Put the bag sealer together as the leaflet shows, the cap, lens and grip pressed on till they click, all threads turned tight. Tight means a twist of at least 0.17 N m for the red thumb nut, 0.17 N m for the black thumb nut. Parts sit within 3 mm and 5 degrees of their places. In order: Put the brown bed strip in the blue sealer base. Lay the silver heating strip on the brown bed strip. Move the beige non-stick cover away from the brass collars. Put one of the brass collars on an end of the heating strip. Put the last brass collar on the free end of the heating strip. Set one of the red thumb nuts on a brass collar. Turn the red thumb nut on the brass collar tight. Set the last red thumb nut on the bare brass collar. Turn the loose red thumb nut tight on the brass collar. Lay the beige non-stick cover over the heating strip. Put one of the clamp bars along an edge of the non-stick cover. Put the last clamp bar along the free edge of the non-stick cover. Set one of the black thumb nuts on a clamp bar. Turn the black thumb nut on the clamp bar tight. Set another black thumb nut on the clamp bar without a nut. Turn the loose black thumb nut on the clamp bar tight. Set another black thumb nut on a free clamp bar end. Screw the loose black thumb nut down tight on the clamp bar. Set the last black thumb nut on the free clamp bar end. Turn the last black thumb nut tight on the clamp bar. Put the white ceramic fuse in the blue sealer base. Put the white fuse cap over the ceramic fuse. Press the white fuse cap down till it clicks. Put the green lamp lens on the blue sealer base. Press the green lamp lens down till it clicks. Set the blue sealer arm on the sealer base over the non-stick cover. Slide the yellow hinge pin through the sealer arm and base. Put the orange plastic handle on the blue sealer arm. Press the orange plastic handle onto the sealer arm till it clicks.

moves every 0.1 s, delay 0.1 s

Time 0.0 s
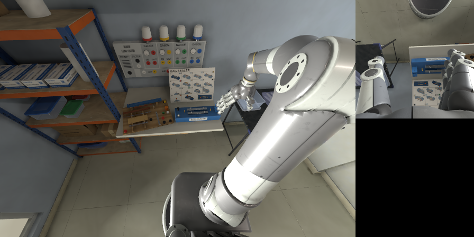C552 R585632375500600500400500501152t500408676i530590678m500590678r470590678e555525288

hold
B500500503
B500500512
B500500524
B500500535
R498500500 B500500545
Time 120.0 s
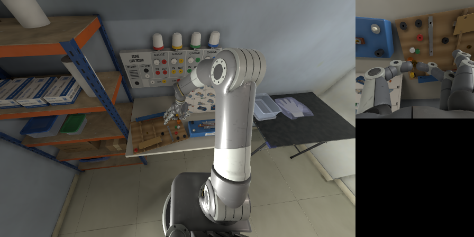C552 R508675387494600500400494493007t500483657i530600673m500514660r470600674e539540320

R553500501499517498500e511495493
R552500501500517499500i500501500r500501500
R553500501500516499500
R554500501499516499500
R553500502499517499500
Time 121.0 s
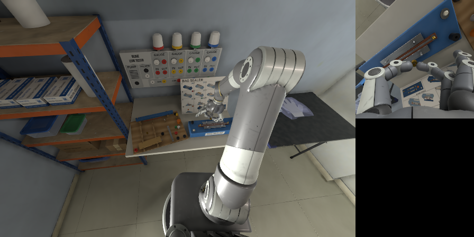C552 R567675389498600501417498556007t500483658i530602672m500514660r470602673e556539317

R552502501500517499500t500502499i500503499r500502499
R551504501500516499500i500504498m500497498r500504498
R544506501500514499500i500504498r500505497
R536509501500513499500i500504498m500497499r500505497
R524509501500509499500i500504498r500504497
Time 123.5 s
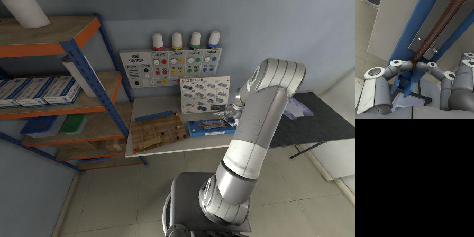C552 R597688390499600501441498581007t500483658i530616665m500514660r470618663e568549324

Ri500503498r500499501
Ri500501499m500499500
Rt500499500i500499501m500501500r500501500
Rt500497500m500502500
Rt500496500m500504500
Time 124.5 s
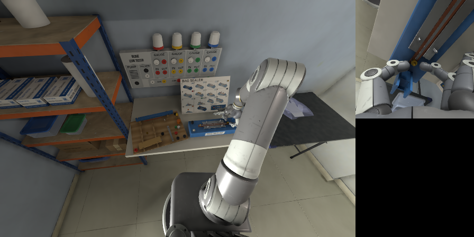C552 R597688390499600502441498581023t500476658i530621661m500522660r470622659e568549324

hold
Ri500504496
Rr500501499
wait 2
R499496500
R496491499i500505496
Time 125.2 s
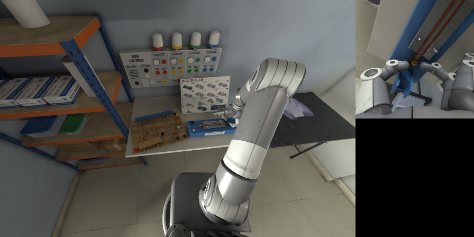C552 R597687389499600501441498581024t500475658i530621660m500522660r470625657e568549324

R490485499500499500500
R483480498500498501500i500503497
R472479498500496501500t500502499i500499500m500497499r500498502
R462481497501495501500t500503500i500499500m500498500r500500499
R454487496501495501500t500502499i500499501m500497499r500499501
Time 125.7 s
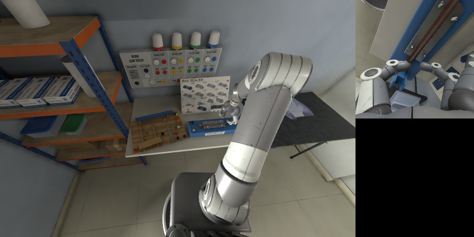C552 R584677388498600503437497577021t500476658i530623658m500521660r470624657e561541318

R451493496500495500500t500503499i500496504m500496498r500495504
R449498496500495500500t500500499i500501500m500499500r500502498
R448500496500495501500t500502499i500497502m500497499r500501499
R448500495500495501500t500500501i500503498m500502502r500505496
R448499495501495501500m500502501r500505496
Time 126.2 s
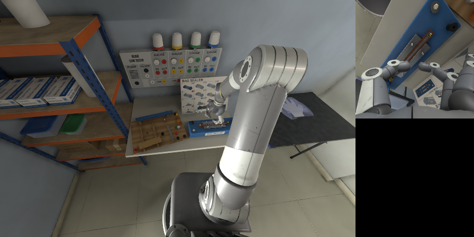C552 R556675386497600503429496571016t500478657i530621660m500518659r470620661e550536314

R447500495501494501500r500505496
R447500495500494502500
R448500496500495502500
R448500496500495501500e478499499
R448500496501494501500
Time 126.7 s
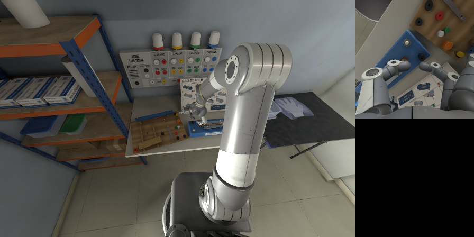C552 R526675383495600504422494563019t500478658i530624657m500520660r470624657e539535312

R447500496501495501500
R448500495500495501500
R448500495500494501500
R448499496501495501500
R448499496501495502500
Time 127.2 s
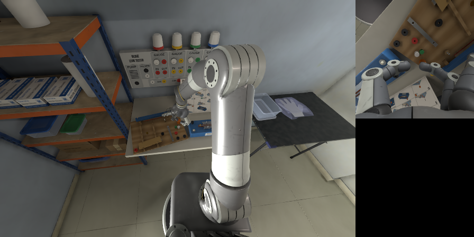C552 R497675381494600504416492554019t500478658i530624657m500520660r470624657e528536313

R448500495501494502500
R449500496501495501500
R449501496500495501500
R449503496500494502500
R452509496501494502500
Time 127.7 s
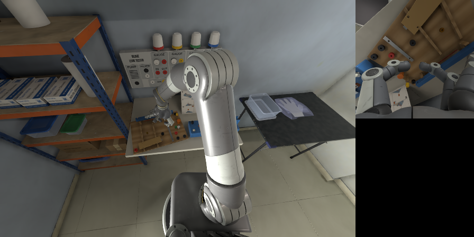C552 R468676378491600504411490545019t500478658i530624657m500520660r470624657e517540316

R455516496501495501500
R458524497501495501500
R462530497501495502500
R468530497501495502500
R473526498501496501500
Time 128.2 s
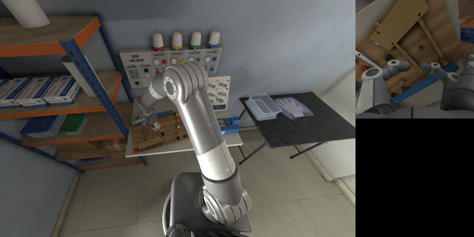C552 R445689376489599504407489536019t500478658i530624657m500520660r470625657e503552322

R481519499501497501500
R489512499
R495505499
hold
hold
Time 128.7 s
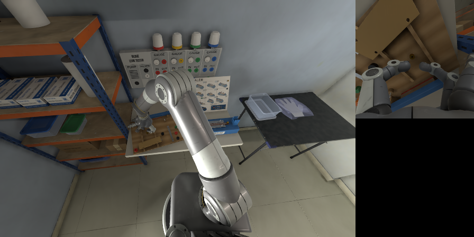C552 R439695375489599504407488534019t500478658i530624657m500520660r470625657e499557325

hold
hold
R501503500
R501508500499499500500
R501514500
